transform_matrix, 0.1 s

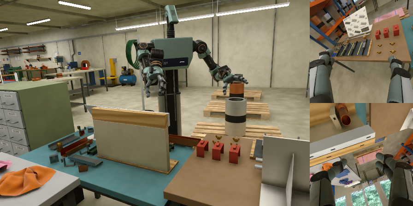R 721 -282 416, 55 -22 -81, 69 67 29, 69, tips 0 -43 145, 12 42 147, -12 42 147. L 535 288 365, 91 -14 -39, -34 -79 -52, 126, tips 0 75 145, 12 -74 147, -12 -74 147. Base. Camera 1766 -466 614, -96 17 -23, 19 98 -6
right matrix: -0.477 0.688 0.546 0.721 0.713 0.667 -0.218 -0.282 -0.514 0.285 -0.809 0.416; gripper: 0.069; thumb: 0.000 -0.043 0.145; index: 0.012 0.042 0.147; middle: -0.012 0.042 0.147
left matrix: 0.233 -0.343 0.910 0.535 -0.603 -0.785 -0.142 0.288 0.763 -0.515 -0.390 0.365; gripper: 0.126; thumb: 0.000 0.075 0.145; index: 0.012 -0.074 0.147; middle: -0.012 -0.074 0.147
base: 0.000 0.000 0.000

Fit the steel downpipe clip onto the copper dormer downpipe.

right matrix: -0.477 0.688 0.547 0.721 0.713 0.667 -0.218 -0.280 -0.515 0.286 -0.808 0.416; thumb: 0.000 -0.044 0.146; middle: -0.012 0.043 0.147
left matrix: 0.233 -0.343 0.910 0.535 -0.603 -0.785 -0.142 0.289 0.763 -0.516 -0.390 0.365
base: 0.000 -0.007 -0.020
